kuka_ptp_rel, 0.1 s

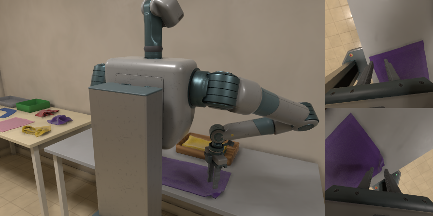R joints 69 40 -122 140 -139 75 -24, 306 -178 875, 3 3 -100, -71 -70 -4, 40. L joints 69 43 -123 142 -142 78 14, 303 201 880, 6 0 -100, 99 -12 6, 41. Torso joints 860. Base. Camera -666 -417 1532, 85 45 -28, 47 -88 1

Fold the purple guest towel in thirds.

R: PTP_REL {A1 0.19, A2 -1.81, A3 0.27, A4 -0.15, A5 0.99, A6 0.63, A7 -0.26}
L: PTP_REL {A1 1.78, A2 -0.65, A3 -0.32, A4 -1.17, A5 2.11, A6 -1.07, A7 -4.19}
